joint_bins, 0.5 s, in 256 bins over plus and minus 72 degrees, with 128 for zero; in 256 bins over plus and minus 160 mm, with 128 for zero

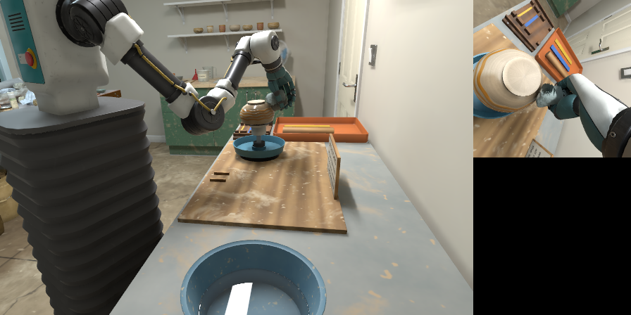R joints 28 24 103 21 -99 -26, 511 -382 196, -4 -35 -94, 91 37 -18, 0, tips 15 47 121, 23 59 125, 4 56 125, -13 51 122, -28 54 109. Torso joints 449. Base. Camera -405 -890 412, 73 58 -36, 60 -80 -5

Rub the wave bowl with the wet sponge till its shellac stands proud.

111 146 138 142 132 163 0 128 128 128 128 128 128 128 128 128 128 128 128 128 128 128 128 128 128 128
